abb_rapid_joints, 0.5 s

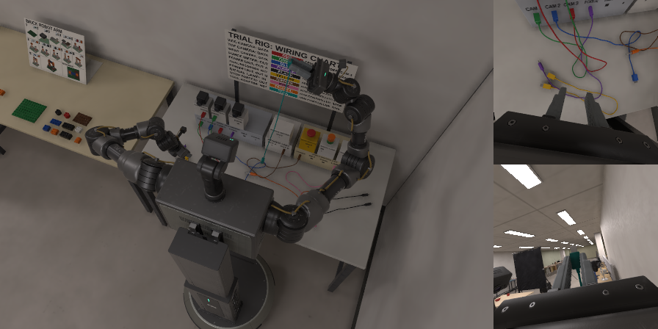R joints 76 27 -17 99 -41 31 100, 493 -109 891, -13 90 42, 99 15 0, 17. L joints 36 67 -56 131 -66 -36 111, 392 341 208, 34 -16 -93, -42 -91 0, 36. Torso joints 927. Base. Camera -404 -298 1874, 44 18 -88, 36 -93 -1
T_ROB_R: MoveAbsJ [76.0,26.5,-17.1,98.6,-40.6,31.1,100.4], vmax, fine, tool0;
T_ROB_R: g_MoveTo 16.9;
T_ROB_L: MoveAbsJ [35.8,66.9,-56.1,130.9,-66.3,-35.6,110.8], vmax, fine, tool0;
T_ROB_L: g_MoveTo 35.8;
Set_torso [927.1];
Set_base [0.0,0.0,0.0];

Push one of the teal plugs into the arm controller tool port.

T_ROB_R: g_MoveTo 0.0;
Set_base [0.0,0.0,-0.3];
